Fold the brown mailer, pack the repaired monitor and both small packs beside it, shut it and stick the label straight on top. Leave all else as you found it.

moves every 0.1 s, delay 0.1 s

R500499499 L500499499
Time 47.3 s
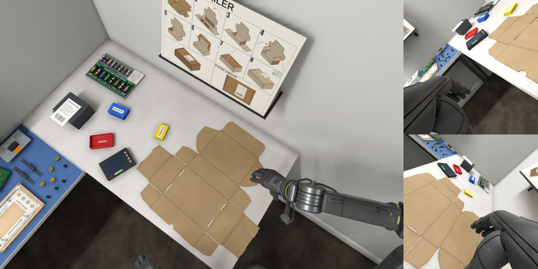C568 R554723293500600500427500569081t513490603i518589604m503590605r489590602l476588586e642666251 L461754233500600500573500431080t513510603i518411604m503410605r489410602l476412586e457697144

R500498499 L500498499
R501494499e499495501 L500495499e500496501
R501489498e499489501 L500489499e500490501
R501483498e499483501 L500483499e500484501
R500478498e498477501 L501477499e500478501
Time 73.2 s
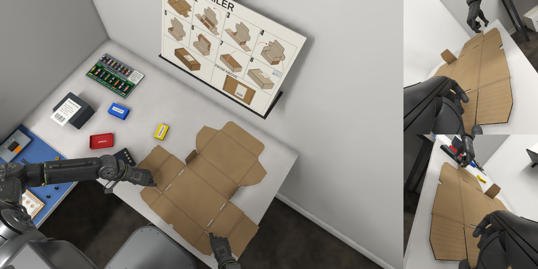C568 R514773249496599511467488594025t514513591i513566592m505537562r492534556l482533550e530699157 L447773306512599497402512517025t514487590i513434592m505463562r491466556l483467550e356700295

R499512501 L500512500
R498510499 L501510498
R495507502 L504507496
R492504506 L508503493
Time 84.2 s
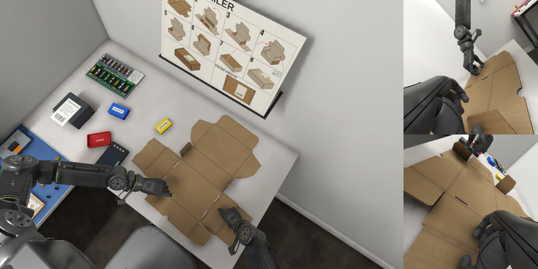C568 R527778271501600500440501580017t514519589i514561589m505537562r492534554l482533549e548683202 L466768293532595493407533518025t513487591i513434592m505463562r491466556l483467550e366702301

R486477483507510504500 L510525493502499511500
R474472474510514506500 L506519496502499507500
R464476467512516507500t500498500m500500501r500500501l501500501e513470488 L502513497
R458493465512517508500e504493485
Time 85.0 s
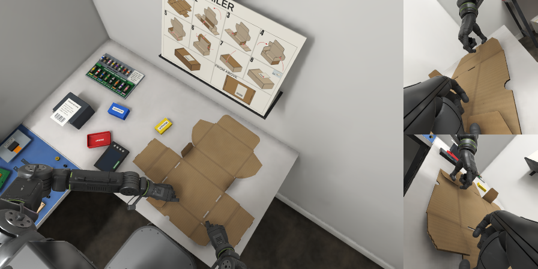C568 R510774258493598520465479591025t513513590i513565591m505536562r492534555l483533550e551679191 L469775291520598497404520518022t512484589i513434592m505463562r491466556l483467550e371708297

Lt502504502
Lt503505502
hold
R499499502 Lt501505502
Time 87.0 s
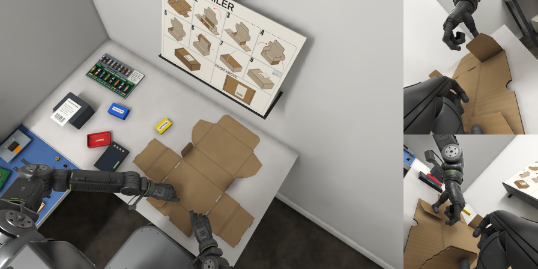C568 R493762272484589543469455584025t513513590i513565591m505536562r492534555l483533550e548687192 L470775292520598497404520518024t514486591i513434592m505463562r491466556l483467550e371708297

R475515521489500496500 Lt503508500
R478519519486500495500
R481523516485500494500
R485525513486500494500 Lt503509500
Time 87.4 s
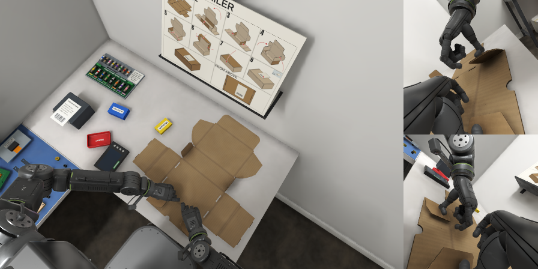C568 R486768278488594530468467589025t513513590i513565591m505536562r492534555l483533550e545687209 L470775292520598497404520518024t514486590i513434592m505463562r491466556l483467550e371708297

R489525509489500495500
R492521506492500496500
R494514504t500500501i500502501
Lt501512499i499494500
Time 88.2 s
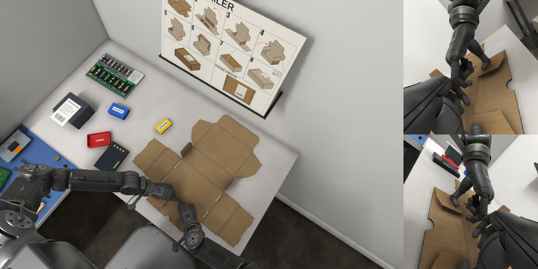C568 R484773280491597523467475591024t513514591i513565592m505536562r492534555l483533550e542687217 L469774292522598496404522516027t515489591i513437592m505463562r491466556l483467550e370707298

R517469484512500504500 L486466510498501484500
R523469478511500504500t500499500 L478467515499501486500t500501497i500499499e480454534
R525477476i500499500 L474476519499499492500t499496498i500504500e481461525
R524486479 L474486521t498493499i500505501e480477507
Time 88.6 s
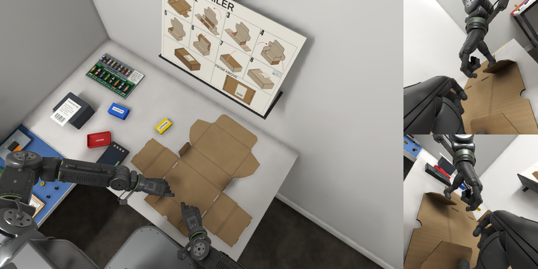C568 R490764275488593534468464588026t513513591i513567592m505536562r492534555l483533550e547685202 L464764296536593493408537517034t515494591i513431591m505463562r491466556l483467550e363695306

R521494482 L478494518500499499500t498494499e481492493
R524495486500498500500 L482494521501501500500e486496492
R534489492497496498500 L486489531501504503500t500498500i500501500
R546485496495493497500 L487485543502507506500t500499500
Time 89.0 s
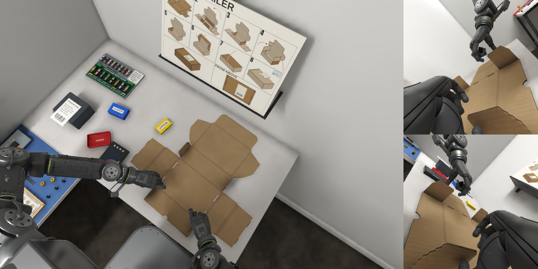C568 R498762270487593533466464587026t513513591i513566592m505536562r492534555l483533550e550681193 L458762304536593493408536517026t513488590i513434592m505463562r491466556l483467550e358692305

R555489496493492496500 L485489553502508508500
R559495494492491496500 L482495556503509509500
R561501490492491495500 L479501557503509509500
R562505487491491495500e495510471 L477504557503509509500
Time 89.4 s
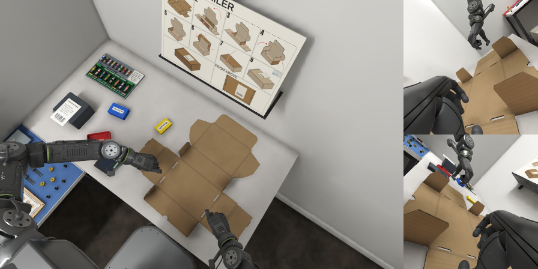C568 R516759269488596525457473586026t513513591i513566592m505536562r492534555l483533550e552677184 L453760321526596493408527527025t513487590i513434592m505463562r491466556l483467550e360689309

R563509486491491495500e495509483 L476507557503509509500
R560515487492491496500e496509497 L477514555503509509500
R554525489492491496500 L479524551503509509500
R543527491493492496500 L483528540502508508500
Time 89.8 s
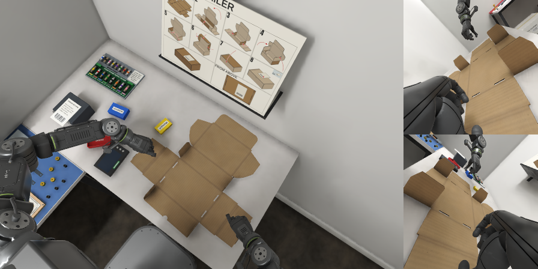C568 R536764264491599514447483583026t513513591i513566592m505536562r492534555l483533550e550681181 L445764340516598494409517537025t513487590i513434592m505463562r491466556l483467550e368691312

R526520494 L489521524
L494511511
R503503497
L499500500501500501500
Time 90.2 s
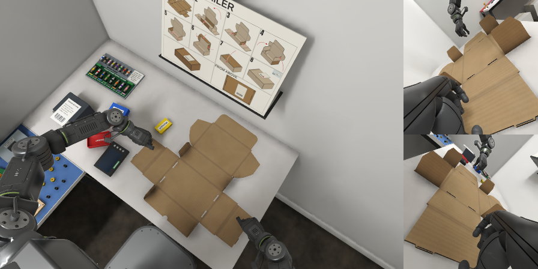C568 R543769263493599510443488581026t513513591i513566592m505536562r492534555l483533550e549683184 L443769346512599494410513542025t513487590i513434592m505463562r491466556l483467550e374693313

L499500499
hold
hold
hold
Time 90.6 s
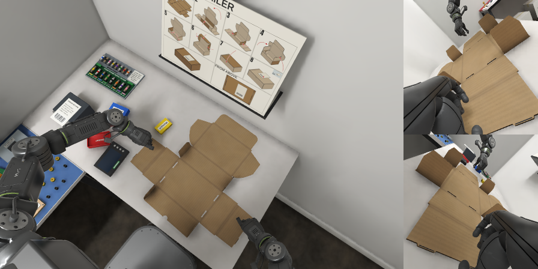C568 R543769263493599510443488581026t513513591i513566592m505536562r492534555l483533550e549683184 L442769346511599494410512542025t513487590i513434592m505463562r491466556l483467550e374693313

hold
L498499499
hold
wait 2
R495510501 L495510498
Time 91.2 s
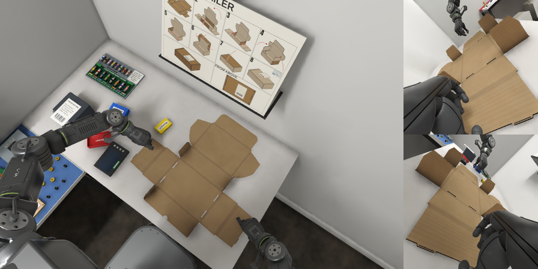C568 R543769263493599510443488581026t513513591i513566592m505536562r492534555l483533550e549683184 L442769346511599495410512542025t513487590i513434592m505463562r491466556l483467550e374693313

R491520503500499500500 L492520497
R492522502 L492522498
R495518502 L495518498
R498514500 L498513499
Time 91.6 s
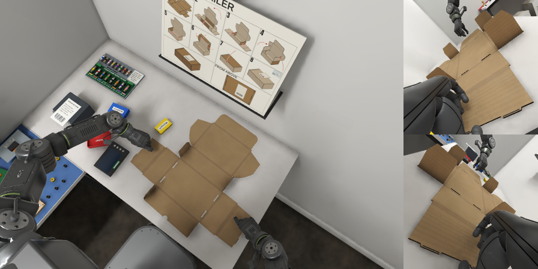C568 R541775264493599510442488581026t513513591i513566592m505536562r492534555l483533550e547688186 L440775346511599494410512541025t513487590i513434592m505463562r491466556l483467550e376696312

R498511500 L499510498
R495507502 L504507495
R492503505t500501500 L507503493e503500501
R491503506 L508502493
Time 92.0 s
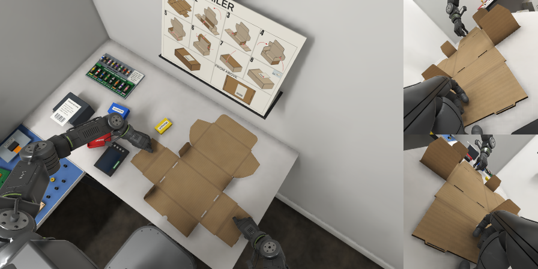C568 R540778264493599510442488581026t513513590i513566592m505536562r492534555l483533550e546690188 L441778345511599495410512542025t513487590i513434592m505463562r491466556l483467550e378697311

R494502504501500501500 L505501496500499499500
R496498502503500502500 L502497498499499497500
R497493501505500504500 L501492498497500494500t500499500
R496485502509500507500 L502484497496500490500
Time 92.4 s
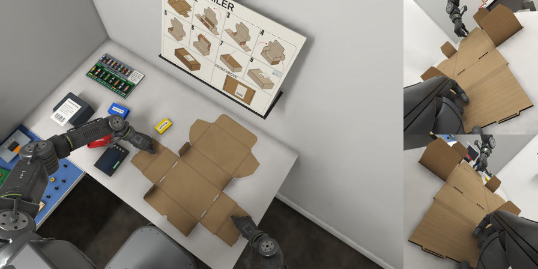C568 R538777265492599511442486581027t513512591i513566592m505536562r492534555l483533550e546690187 L442777344513599494410514541027t513488591i513434592m505463562r491466556l483467550e377697311

R495478502512500509500 L503477496494500487500
R492472503514500510500t501503499 L506472493493500484500t501497499
R490469505516500511500t502505498 L508470491492500482500
R487471508515500511500 L511472489493500483500t502495498
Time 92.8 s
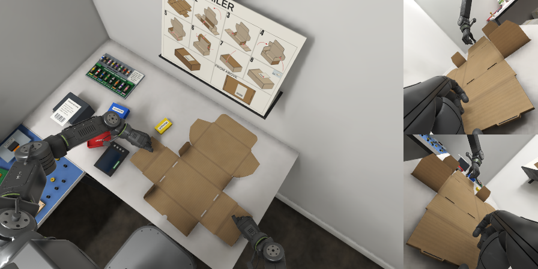C568 R537769266483595525444470577029t511509592i513566592m505536562r492534555l483533550e545691181 L443769343528595487413531539028t512490592i513434592m505463562r491466556l483467550e374697310

R485475511513500510500t503507497e491511490 L514476487494500486500t503494498
R482481513509500507500t504507497e491512495 L517481485495500490500
R479485516506500505500t504507498 L520486483496500493500t504495499
R477492517 L522492482t503496499
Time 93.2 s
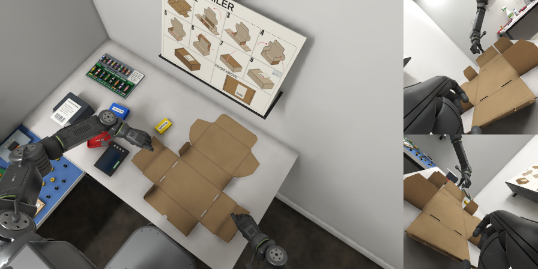C568 R533761270475590535447457573022t513516589i513566592m505536562r492534555l483533550e543693178 L447761340539590483418543538024t512485589i513434592m505463562r491466556l483467550e371697309

R476496518t503501500 L522497481498500497500t503498500
R475503519502500502500t503498501 L524503480
R474507519502500502500t502495502 L524508479499500498500t502503502e507508496
R477509517502500502500t501492503 L522509480499500498500t501507503e508509496
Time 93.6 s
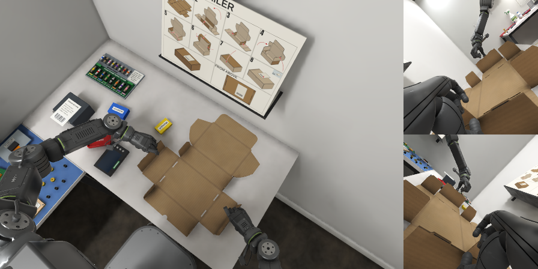C568 R526761276473589536448455573021t516518588i513566592m505536562r492534555l483533550e541696181 L454760334541589481419545537019t515481589i513434592m505463562r491466556l483467550e372698308

R482504514t499495502 L518505485499500497500t500506502e507506497
R487501507t499497502 L510501489t499504501
R494500502t499498501 L503500494500500499500
R506500493498498498500t498499501 L492500504502502503500t499502501
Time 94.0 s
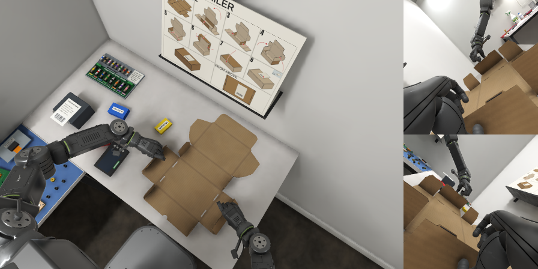C568 R521762279473589538449453572026t515513591i513566592m505536562r492534555l483533550e540698183 L459762330542588481420547537026t514488591i513434592m505463562r491466556l483467550e373700308

R518500484495497495500t498499500 L481500514503503507500t499501500
R526501478492497493500t498500500 L474501520504503510500t499500500
R529501476491498493500 L471501522505502511500
R527499478490499492500e514478495 L473499521505501511500t500499500
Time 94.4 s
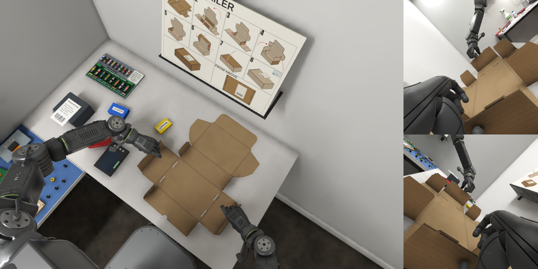C568 R528762273477592530444462573027t513512591i513566592m505536562r492534555l483533550e543694181 L452762336534593483417538541027t513488591i513434592m505463562r491466556l483467550e372696310

R521493482490500492500e515476497 L478493517506500511500t500499500
R508481493490500492500t500501500e517471501 L491480506506500511500t500499500
R496470502491500493500e518468505 L503470496505500511500
R492473505493500495500e513476506 L507473493t500499500
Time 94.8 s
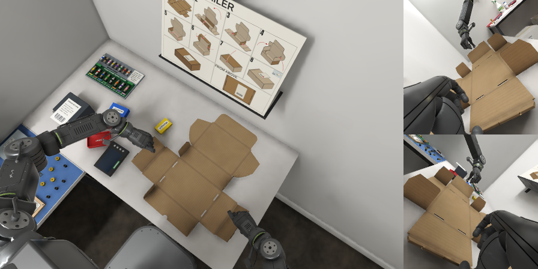C568 R532758270485597520441475577026t513512591i513566592m505536562r492534555l483533550e548685181 L447758339522597489413525543026t513488591i513434592m505463562r491466556l483467550e368690313

R494483504e507486505 L505484494502500504500
hold
L501498498
hold
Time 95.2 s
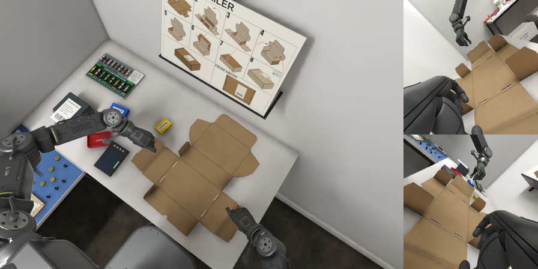C568 R531754271487598516441479578026t513513591i513566592m505536562r492534555l483533550e550681182 L449754338519598491412521543025t513487591i513434592m505463562r491466556l483467550e367687314

hold
R484499496505499491500 L523496502503504503500
R470498492510497483500 L544494506505508506500
R461496490513496479500 L557492508506510507500
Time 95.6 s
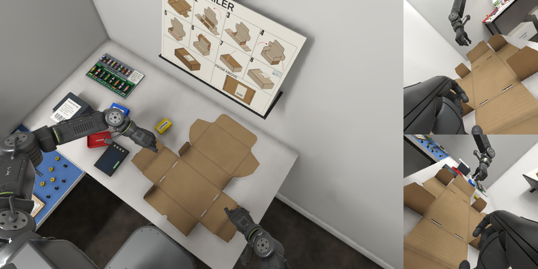C568 R528754270495598519438482576026t513513591i513566592m505536562r492534555l483533550e551680180 L454753339516598492413518547025t513487591i513434592m505463562r491466556l483467550e372689316

R460495490514496481500 L556492507506510507500
R459494491514495482500 L553491507507510507500
R456494490514495480500 L557491507508510507500
R454494490516496477500 L559490507508511508500e574490509
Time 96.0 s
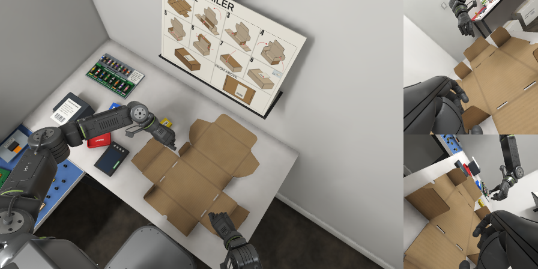C568 R515753268515593533430486570026t513513591i513566592m505536562r492534555l483533550e549682175 L472751342507600498419507558025t513487591i513434592m505463562r491466556l483467550e392689320

R454494489518497474500 L546492505506508506500
R454494490519497473500
R454495489519497473500
R455495490517497474500
